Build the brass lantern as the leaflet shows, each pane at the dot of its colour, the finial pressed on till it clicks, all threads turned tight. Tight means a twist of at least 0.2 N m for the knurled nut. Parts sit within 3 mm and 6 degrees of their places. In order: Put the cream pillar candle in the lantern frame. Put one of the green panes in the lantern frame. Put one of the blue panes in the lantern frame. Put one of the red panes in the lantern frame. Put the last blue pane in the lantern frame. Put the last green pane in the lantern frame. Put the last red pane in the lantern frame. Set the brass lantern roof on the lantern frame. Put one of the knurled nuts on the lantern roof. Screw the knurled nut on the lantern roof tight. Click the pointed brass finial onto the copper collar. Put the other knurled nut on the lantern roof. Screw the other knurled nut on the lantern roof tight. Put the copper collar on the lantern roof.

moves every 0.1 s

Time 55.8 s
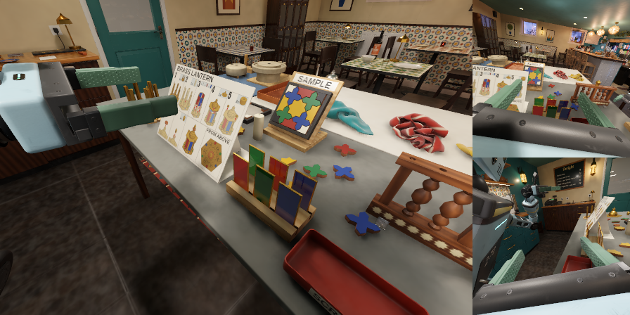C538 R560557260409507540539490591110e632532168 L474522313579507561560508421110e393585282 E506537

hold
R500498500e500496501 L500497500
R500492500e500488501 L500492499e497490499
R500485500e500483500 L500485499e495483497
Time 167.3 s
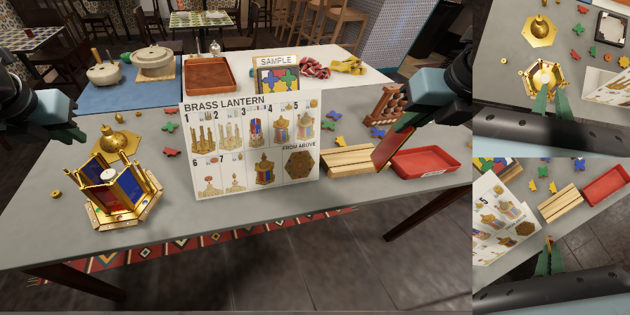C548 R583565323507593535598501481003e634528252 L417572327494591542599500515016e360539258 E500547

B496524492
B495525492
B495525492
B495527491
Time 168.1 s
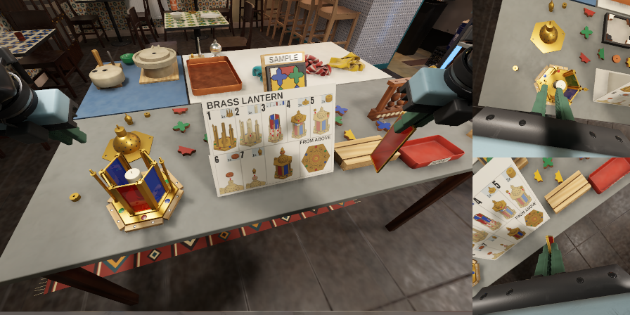C548 R583565323507593535598500481003e634528252 L417572327494591542599500515016e360539258 E500547

B494532490
B494533490
B494534489
B494535488
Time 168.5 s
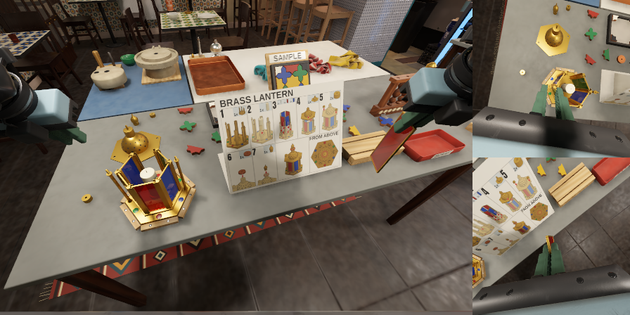C548 R583565323507593535598501481003e634528252 L417572327494591542599500515016e360539258 E500547

B494536488
B493536488
B493537488
B493537488
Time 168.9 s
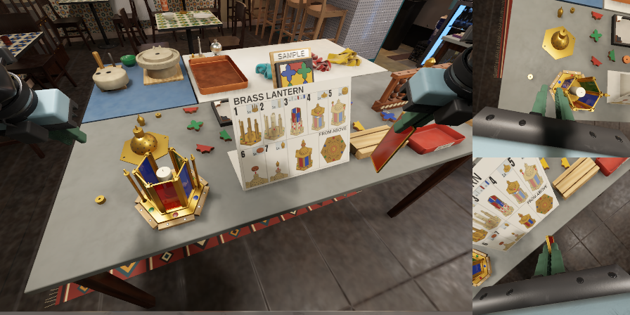C548 R583565323507593535598501481003e634528252 L417572327494591542599500515016e360539258 E500547

B493538488
B493538488
B493539487
B493539487
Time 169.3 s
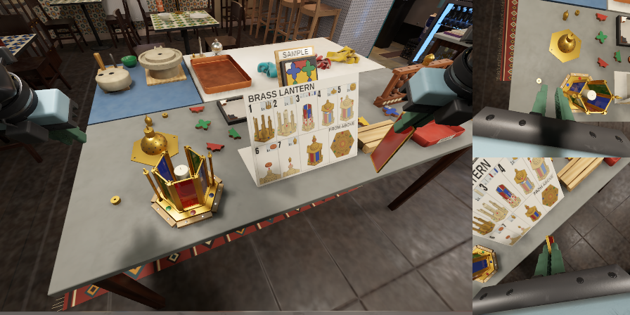C548 R583565323507593535598501481003e634528252 L417572327494591542599500515016e360539258 E500547

B493539487
B493539487
B493540487
B493541487
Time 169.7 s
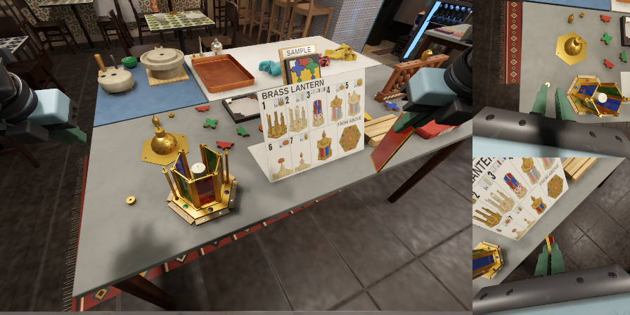C548 R583565323506593535598501481003e634528252 L417572327494591542599500515016e360539258 E500547

B493541487
B493540487
B493540487
B493541487
